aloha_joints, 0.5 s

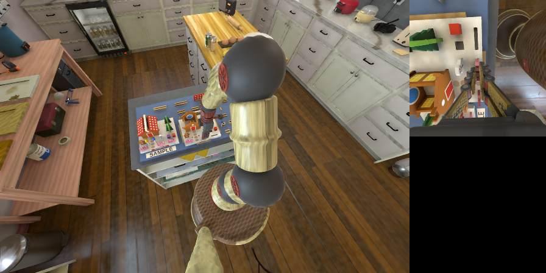R joints 24 -7 39 117 9 32 -100, 380 -129 72, 2 8 -100, -93 36 1, 6. Torso joints 222. Base. Camera 27 150 836, 39 -31 -87, -62 -79 0
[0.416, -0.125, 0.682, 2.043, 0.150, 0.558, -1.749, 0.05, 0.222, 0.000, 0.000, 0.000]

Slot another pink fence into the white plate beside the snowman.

[0.346, -0.086, 0.701, 2.034, -0.004, 0.506, -1.550, 0.00, 0.221, 0.000, 0.000, 0.000]
